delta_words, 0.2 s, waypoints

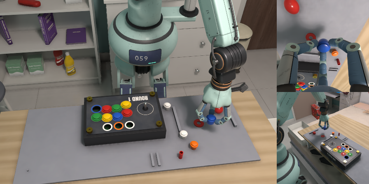R 253 712 606, 1 100 -1, -25 -1 -97, 29, tips 0 -21 146, 21 12 146, -19 12 146. Base. Camera 1583, 0 70 71, 100 -1 0

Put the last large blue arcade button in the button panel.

R left 57 up 10 away 9 tipaway 0 close 15t500506498i493496497m507495497 B500500500
